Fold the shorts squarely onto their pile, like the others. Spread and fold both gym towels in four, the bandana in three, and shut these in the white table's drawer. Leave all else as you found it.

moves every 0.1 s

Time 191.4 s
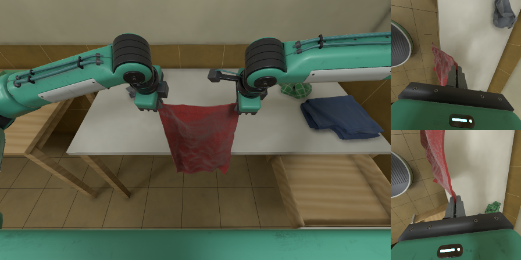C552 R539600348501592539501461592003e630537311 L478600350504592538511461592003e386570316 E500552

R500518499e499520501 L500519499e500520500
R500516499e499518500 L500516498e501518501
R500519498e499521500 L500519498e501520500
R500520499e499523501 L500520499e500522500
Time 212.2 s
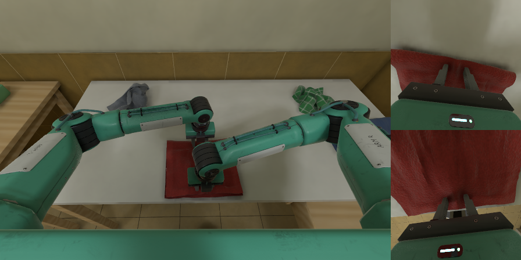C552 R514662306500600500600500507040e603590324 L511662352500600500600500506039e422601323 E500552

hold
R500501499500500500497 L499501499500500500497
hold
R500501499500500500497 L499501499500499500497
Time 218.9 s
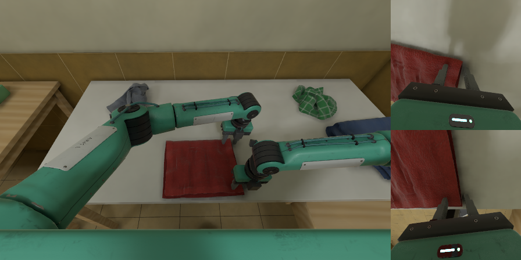C552 R546661306486599499599514508041e643581298 L542661354486599499599514507040e461596326 E500552

R499510499 L499510499
R499506499 L499505499
hold
hold
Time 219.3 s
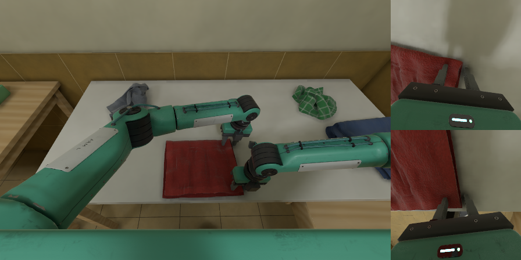C552 R546663307486599499599514508041e642582298 L542663355486599499599514507040e462597326 E500552

R498501499500500503497 L498500499500499503497
R496501499500500505500 L496500499500499505496
R496501499500500506497 L495500499500500506497
R495501499499500507500 L495500499499500506500
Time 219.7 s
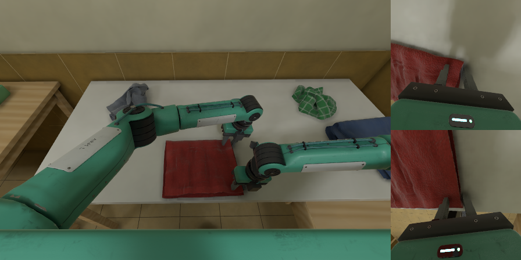C552 R545662307480598499598520508036e644582296 L541662355480598499598520508035e464596326 E500552

R494501499499500507497 L494500499499500507497
R493502499500501507500 L494501499500500507500
R494502499500500507497 L494501499500500507497
R493502499499500508500 L494501499499500507500
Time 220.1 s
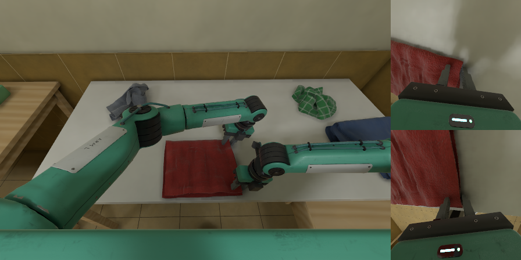C552 R544662307472596498596529507031e647582293 L540662355471596498595529508029e468595325 E500552

R494502499499500508497 L494502499499500507497
R493503499500500508500 L494502499500500507500
R493503499500500508497 L494502499500500507497
R492504499500500508500 L493503499499500507500
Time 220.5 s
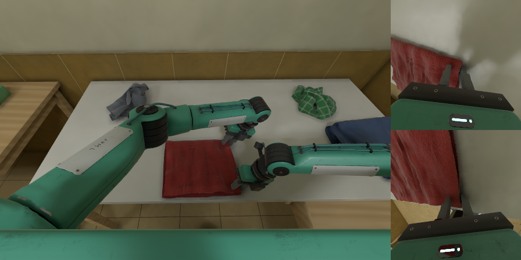C552 R544662307463593497593537507026e649582289 L540662355462593497592538507024e473594324 E500552

R494504500500500505497 L494503499499500505497
hold
R494504500500501502497 L495503499500500501497
hold
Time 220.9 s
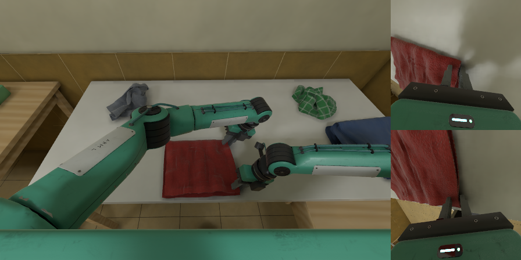C552 R543662307461592497592539506021e650582288 L539662355460592497591540507019e475594324 E500552

R495503499500500502497 L496502500500500501497
hold
R496503499500500502497 L497502500500500501497
hold
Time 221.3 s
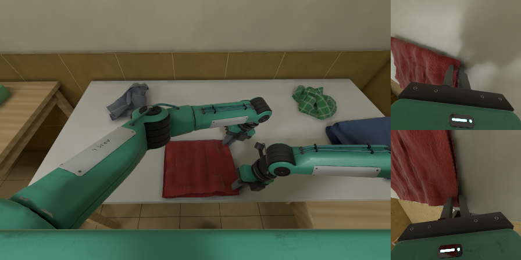C552 R543662307460592497591540507016e650582288 L539662355460591497591540507013e475594323 E500552

R497503499500500501494 L498501499500500501496
hold
R497502499501500501497 L498501499500500500497
hold
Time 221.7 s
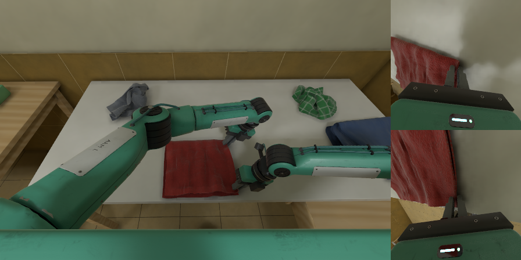C552 R543662307459591498591541507009e650583287 L539662355459591496591541507008e476594323 E500552

R498501499500500500497
hold
L499501499500501500497
L499501499500501500504
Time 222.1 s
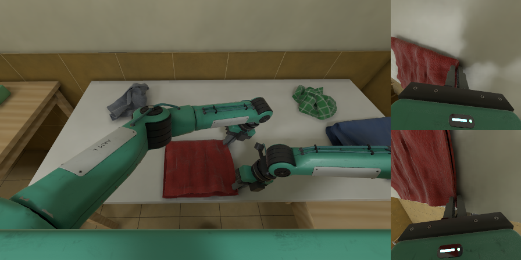C552 R543662307459591498591541507007e651583287 L539662355458591497591542507007e476594323 E500552

L499503499500500499504
hold
hold
R500501499 L499501499501500498500
R499495499500500496500 L498495499501500495500
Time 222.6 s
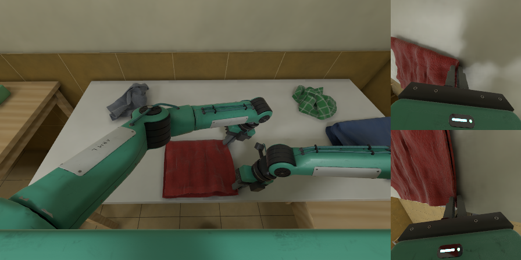C552 R543662307459591498591541507007e651583287 L539661355460591497591540507006e476594323 E500552

R498488499500500492500e492494515 L497489499500500492500e481494509
R497484499500500491500e489492519 L496484499500500491504e478494509
R496482499501500491497 L496481499501500491500e478495508
R495482498501500492500 L496481498501500492500
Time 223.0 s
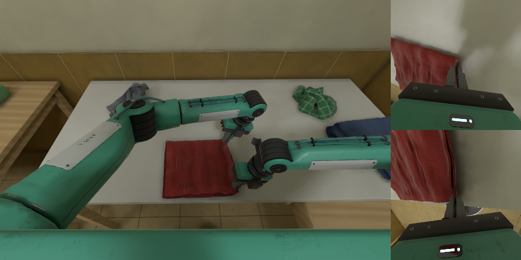C552 R541655306471596498595529507004e647580293 L537655354472596498596528508005e466592327 E500552

R495483498500500492500 L495481498501500493500
R494483498500500493504 L494483499500500494500
R494483499501500494500 L494483499500500494500
R493483499501500495500 L493483498500500495500
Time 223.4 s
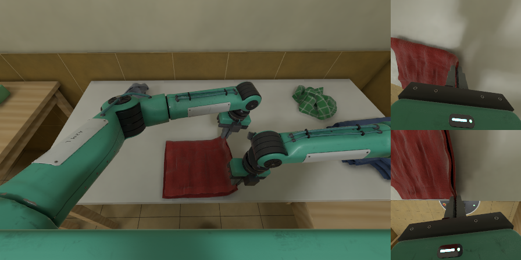C552 R539648306480598499598520507004e641577301 L535648354481598499598519508005e457590329 E500552

R493483498500500495500 L492483499501500495500
R493483498500500494500 L492483499501500495500
R492484498500500494500 L492483498500500494500
R491484499500500494500 L492484498500500494500
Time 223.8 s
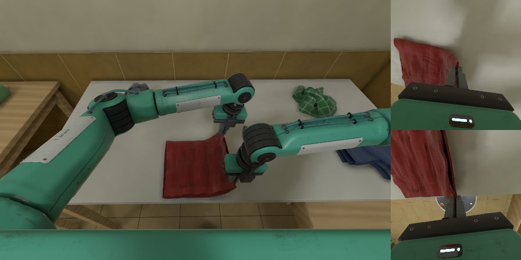C552 R536641305488599499599512507004e635574308 L532640354489599499599511508005e449589330 E500552

R491484499501500495500 L491483498500500495500
R491483499501500495500e482486517 L491483498500500495500
R491484498500500494500 L491484499501500495500
R490484498500500494500 L490484499501500495500e482495501
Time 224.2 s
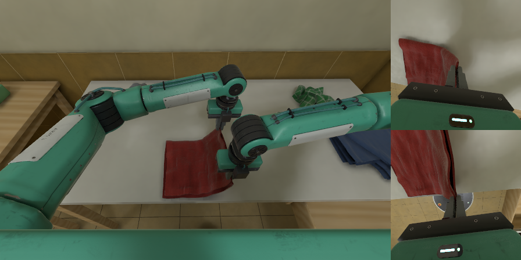C552 R533633305496600500600504507004e627568316 L529633353496600500600504508005e442588331 E500552

R490485498500500495500 L490485499500500495500e483494501
R494491498 L494490498
R498497499 L498497498500500499500
R500499499
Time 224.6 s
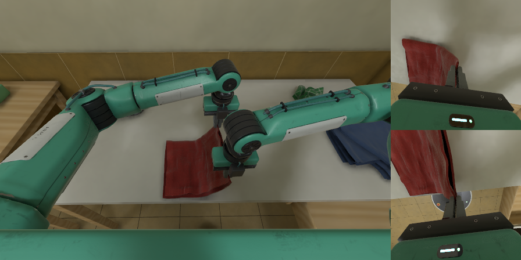C552 R531630305500600500600500507004e622566319 L527630353500600500600500508005e437586331 E500552

hold
L499499499
R499500499501500499500 L499499499500500499500
R499499499
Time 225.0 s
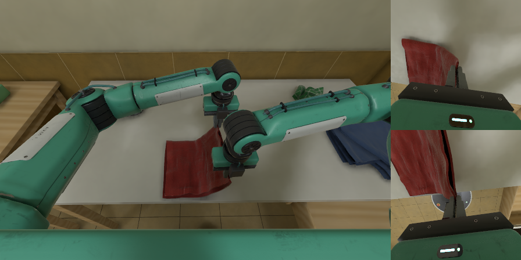C552 R531630305500600500600500507004e622566320 L527630353500600500600500508005e437586331 E500552

R499495499e500497500 L499495499e500497500
R499489499e501491499 L499488499e500490500
R500482499e501483499 L499481499e501483500
R500476499e501478499 L499477499e501479500
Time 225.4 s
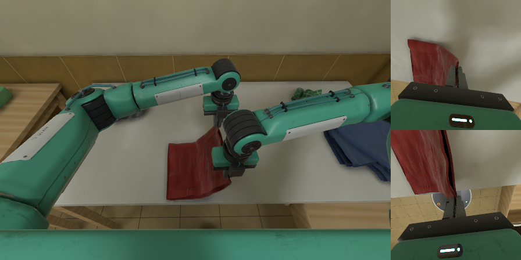C552 R531630305500600500600500507004e621567319 L527630353500600500600500508005e437587331 E500552

R499472498e501475500 L499472499e501476501
R499475499e500477500 L499474499e501478501
R499481499e501482500 L499480499e501482500
R499482499e501482499 L500482499e501482499
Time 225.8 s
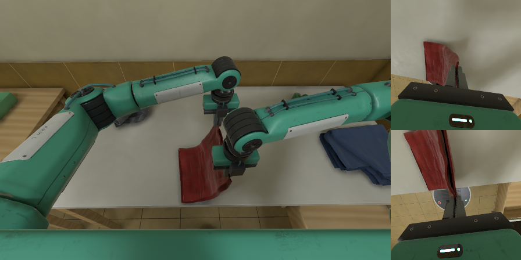C552 R531628305500600500600500507004e621566320 L527628353500600500600500508005e437586331 E500552

R499478499e501479499 L500478499e501479500
R499477499e501478499 L499477498e501478500
R499477499e501478499 L499476498e500478500
R499478499e501478499 L499478499e501479500
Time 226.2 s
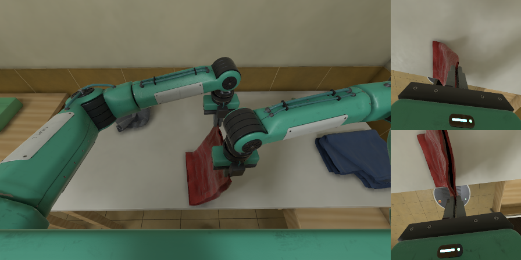C552 R531629305500600500600500507004e621566320 L527629353500600500600500508005e437587331 E500552

R499481499e501480499 L499481499e501480500
R499488499e501486499 L499488499e500485499
Re501494500 L499495499e500494499
hold
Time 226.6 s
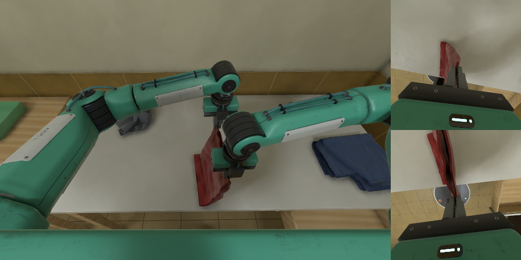C552 R531631305500600500600500507004e621566320 L527631353500600500600500508005e437587331 E500551

hold
hold
R499498498
hold
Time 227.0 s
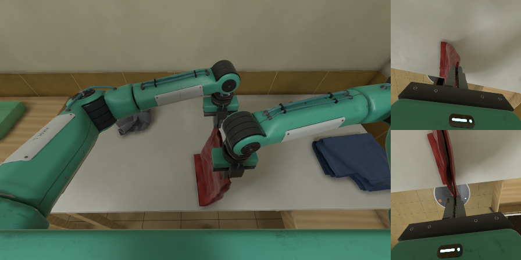C552 R531631305500600500600500507004e621566319 L527631353500600500600500508005e437587330 E500552

hold
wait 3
R499496499 L498496499
R497493498 L498493499
R495489498 L496488498
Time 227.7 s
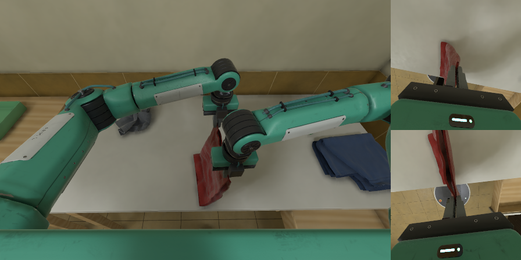C552 R530629305500600500600500507004e621565320 L526629353500600500600500508005e436586331 E500552

R493484498 L495484498
R492479497 L494479498
R491477498 L493476498
R493476499500499500500 L492475498e493480504
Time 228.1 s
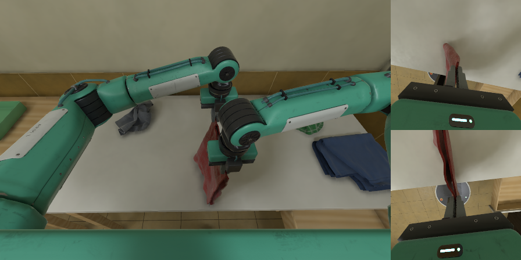C552 R527620305500600500600500507004e618561322 L524620353500600500600500508005e435582331 E500552

R495477500500498499500 L492477499500499500500e492473505
R498483502501496499500 L493482501501496499500e493480503
R503489504501492499500 L493488502501492498500
R510493507502489498500 L494492504502490498500
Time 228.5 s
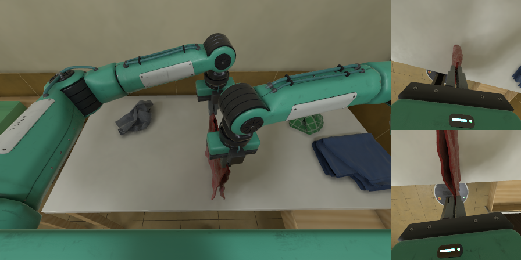C552 R528613306501600501599499516004e617556322 L521613354502600501599498516005e431574333 E500552

R516495510503487497500 L495495505503488497500
R521496512503486497500 L495496506503486497500
R522497513503485497500 L495497505503486497500
R522497513503485497500 L496497504503487497500
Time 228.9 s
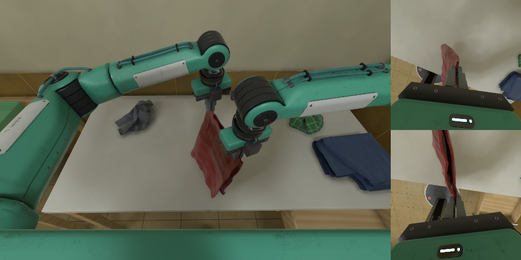C552 R537612312504600506593494537004e625554317 L519612357505600507593493535005e428575332 E500552

R521498513503486497500e520496485 L496498504503487498500
R519499514503486497500 L496499503502487498500
R518499515503485497500 L496499501503486497500
R517499515503485497500 L496499500503486497500
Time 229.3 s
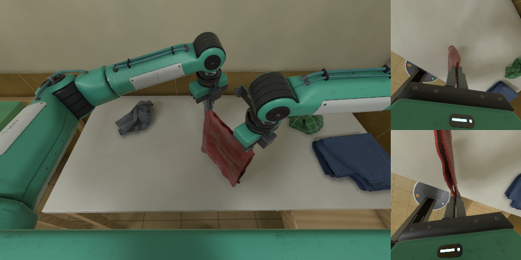C552 R546612319506599511582489556004e634554310 L518612358507599512584488553005e425576331 E500552

R516498515503486498500 L497499500503487497500
R515499516503486498500 L497499501502487497500
R515499516503485497500 L498499501502487498500
R515499517503485497500 L498499500503487498500
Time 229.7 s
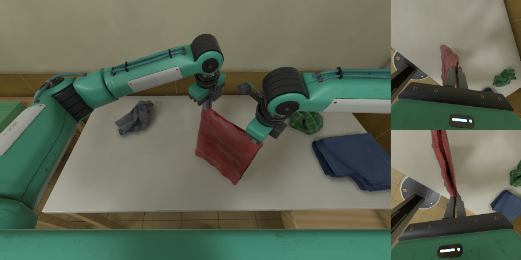C552 R553612327506598517567483572004e640554304 L517612359507598516571483568005e424578331 E500552

R514499517503486497500 L499499499503487497500
R513499517504486497500 L499499498503486497500
R512499518504485497500 L500499498503486497500e500502500
R512499518503485498500 L501499497503487497500
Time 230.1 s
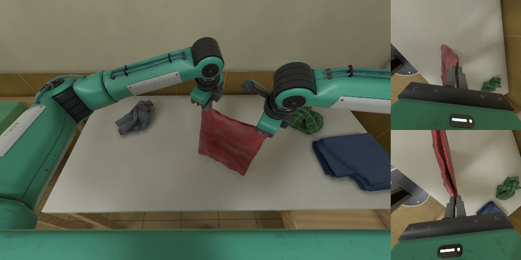C552 R559612335506597523549477584004e645554299 L517612359508597522555477580005e424579331 E500552

R512498519503486498500 L500498497503487497500
R511498519503486497500e507498492 L501498497503487498500
R510499519503485497500e505496493 L501499497502487498500
R509499519503486497500e505499494 L502500497502487497500
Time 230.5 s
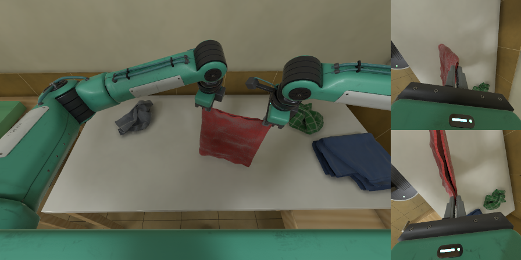C552 R564612344503596528528473592004e648553295 L518611358506596527537473589005e425579331 E500551

R509498520503486497500 L503499496503487497500
R508498519503486498500 L504499496503487497500
R507498518503486498500 L504499496503487497500e508499501
R506499516503488498500 L504499496502489498500e507499501
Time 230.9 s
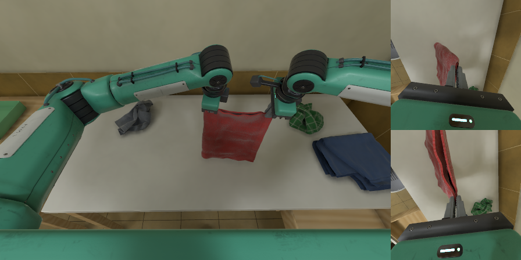C552 R568612353500595532508468595004e650554292 L520612357504595532518468593005e427581331 E500552

R505499514503490498500 L504498497502491498500
R503499511502492498500 L503499497502492498500
R502498508501494499500 L502499497501494499500
R501498505501495499500 L500499498501496499500
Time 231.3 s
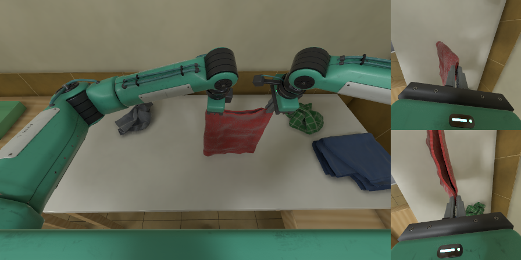C552 R570612358499594534497466594004e650554291 L522612356502594534508466594005e430582331 E500552

R500499502 L500499498
R499499500
hold
L499499499500499500500
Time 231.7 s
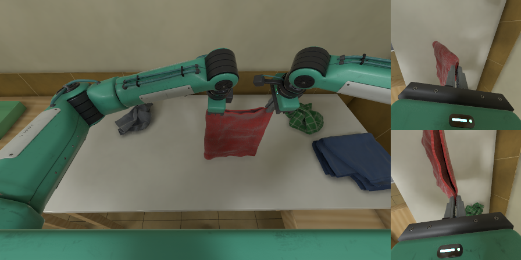C552 R570612358499594534495466594004e650554291 L522612356502594535507465594005e430582331 E500552

hold
hold
hold
hold
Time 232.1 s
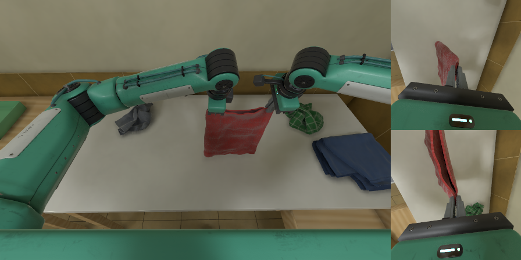C552 R570612358499594534495466594004e650554291 L522612356502594534506465594005e431582331 E500552

R498498498 L498498498
L497498498
hold
R498499499
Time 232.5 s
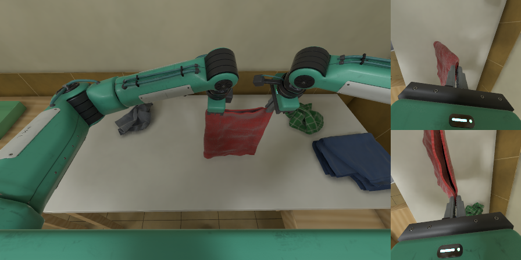C552 R570611358499594534495466594004e650554292 L522611356502594535506465594005e430582331 E500552

hold
hold
R499499499500499500500
B498498500
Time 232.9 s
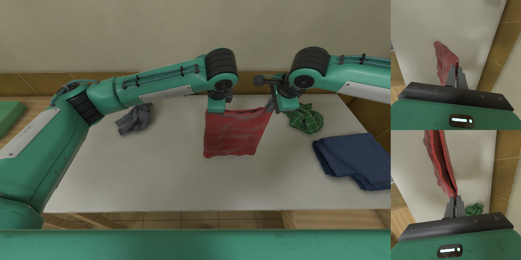C552 R570612358498594534495466594004e650554292 L522611356502594534506465594005e430582331 E500552

B493493500
B487487499
B482481499
B478476499
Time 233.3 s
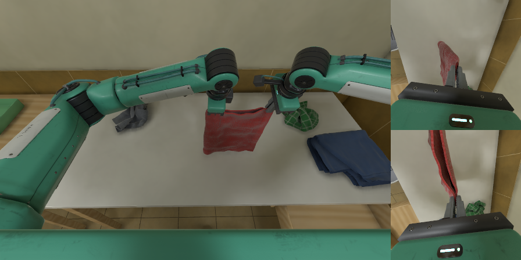C552 R570611358498594534495466594004e650554292 L522611355502594534506465594005e430582332 E500551

B473471498
B469466498
B465462498
B461459498
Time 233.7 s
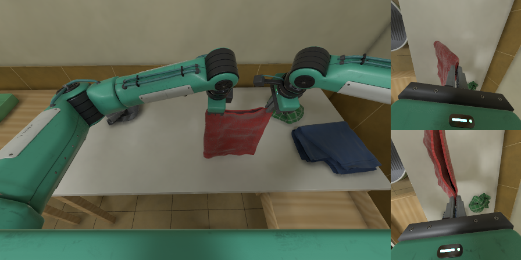C552 R570612358498594534495466594004e649554293 L522611355502594534506466594005e429582332 E500551

B458456497
B456453497
L499499499 B453451497
B452450497
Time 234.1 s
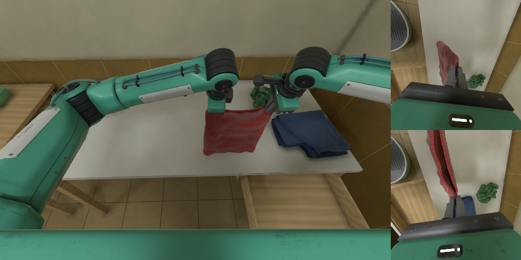C552 R570612358498594534495466594004e648554294 L522611356502594534506465594005e428582333 E500552

B452449497
B452448497
B452449498
B453450498
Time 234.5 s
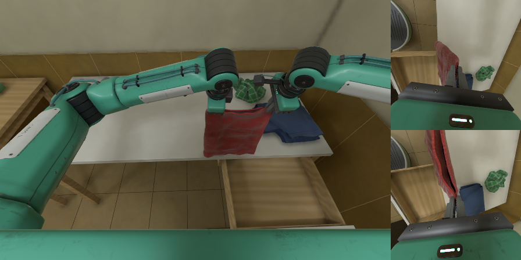C552 R570612358498594534495466594004e647554294 L522611356502594535506465594005e427582334 E500552

B455452497
B457454497
B460458498
B463461498
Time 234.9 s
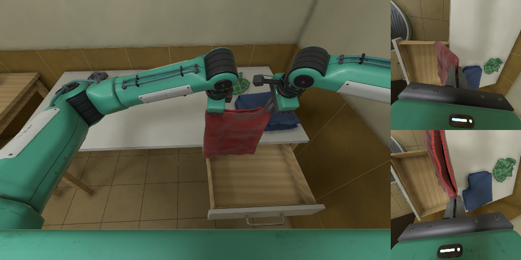C552 R570612359498594534495466594004e647554294 L521611356502594535506465594005e427582333 E500552

B467465498
B470469498
B475474498
B480479499
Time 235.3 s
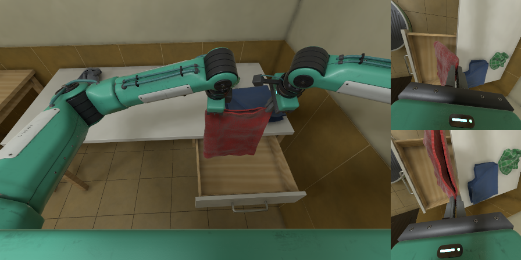C552 R569612359498594534495466594004e648554294 L521611356502594535506465594005e428582333 E500552

B485484499
B491490499
B496495500
hold
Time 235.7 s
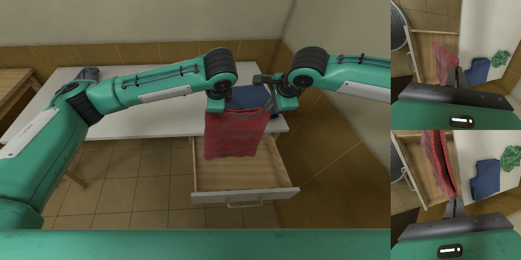C552 R569612359498594534495466594004e649554292 L521611356502594535506465594005e429582331 E500552

hold
hold
hold
hold
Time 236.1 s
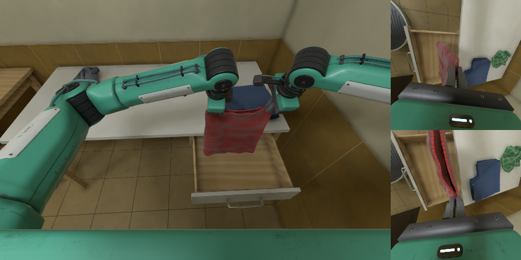C552 R570612358498594534495466594004e650554292 L522611356502594534506465594005e430582331 E500552

L499499499 E493500
E472500
E444500
E426500
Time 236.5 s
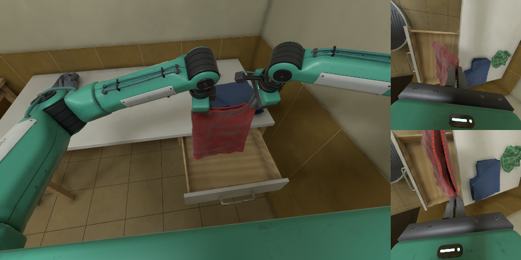C552 R551612366493594533481466592004e640554312 L504611357497594534493465594005e417582319 E492552

E430500
E454500
hold
hold
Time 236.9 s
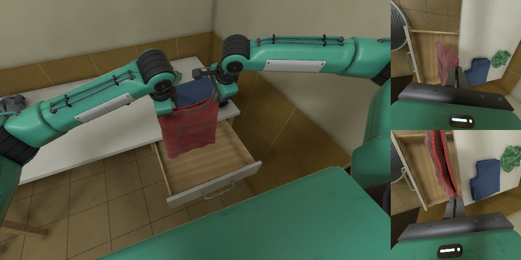C552 R523612372487594531463466587004e621554337 L479611354490594533474465590005e401582300 E480552

hold
hold
hold
hold
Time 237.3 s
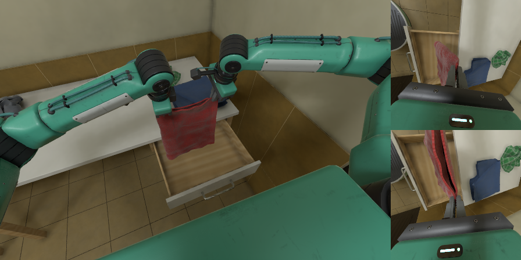C552 R523612372487594531463466586004e621554337 L478611354490594533474465590005e401582299 E480552

hold
R499501498 L499501498
R499506498e498508501 L499506498e500508500
R499513499e498516501 L500513498e501515500
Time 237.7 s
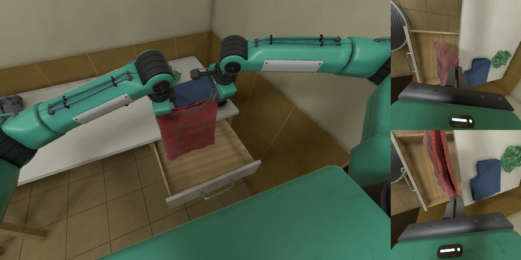C552 R522612372487594531463466586004e621553338 L478612354490594533474465590005e400581299 E480551

R499519499e498520501 L500519499e501520500
R500524499e498522501 L499524499e500523499
R500523498e499522501 L499523498e500523499
R499517498e499519501 L499518498e500519500
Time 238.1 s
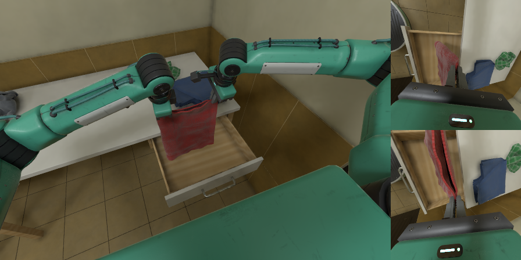C552 R523614372487594531463466586004e621555337 L478614353490594533474466590005e401582299 E480551

R499515498e498518501 L500516498e500518501
R500519498e499521501 L500519499e501521501
R500522499e499523501 L499521499e501523500
R499520499e498522501 L499520499e500521500
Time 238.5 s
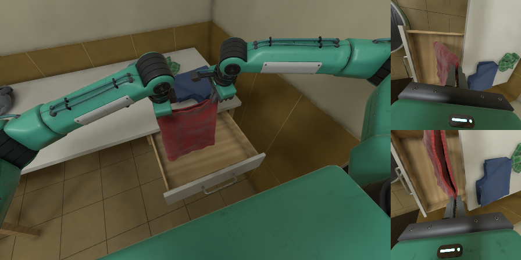C552 R523614373487594531463466586004e621554337 L478613354490594533474466590005e401582299 E480552

R499520499e498522501 L499520498e500521500
R499519498e499522501 L499520498e500521500
R500518498e499521501 L500519498e501520500
R500516498e499518501 L500516499e501518500
